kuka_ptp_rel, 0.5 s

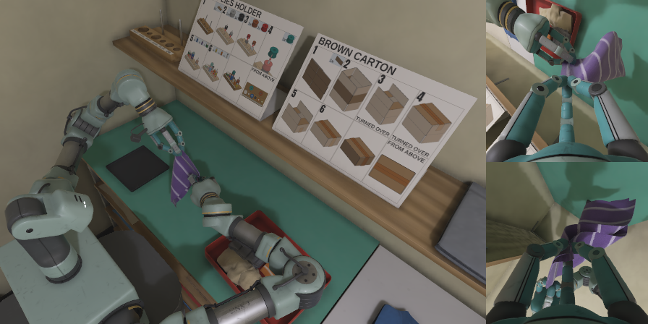R joints 95 27 -96 125 45 -42 -24, 469 121 240, 39 83 -40, -92 35 -17, 2, tips 0 -7 147, 0 9 145, -9 7 148. L joints 87 52 -44 111 -107 116 162, 444 186 345, 19 -57 -80, -64 55 -55, 0, tips 0 7 148, 6 -2 148, -9 -5 149. Torso joints 291. Base. Camera 47 -437 1043, 53 46 -71, 70 -71 6

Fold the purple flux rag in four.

R: GRIP(36.9)
L: GRIP(42.8)
